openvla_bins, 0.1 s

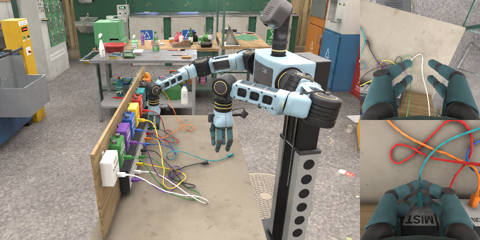R -139 39 1777, 1 92 40, -2 40 -92, 0, tips 19 -6 129, 19 5 130, -19 12 130, -19 -12 130. L 144 88 1144, -1 92 40, 17 39 -90, 30, tips 19 23 131, 19 -23 131, -19 -23 131, -19 24 131. Base. Camera 1657, -1 -92 -40

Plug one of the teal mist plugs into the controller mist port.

128 128 128 128 128 128 72 128 127 128 128 131 128 128 131 128 128 126 128 129 128 128 128 128 128 69 128 128 128 128 128 128 128 128 128 128 128 128 128 128 128
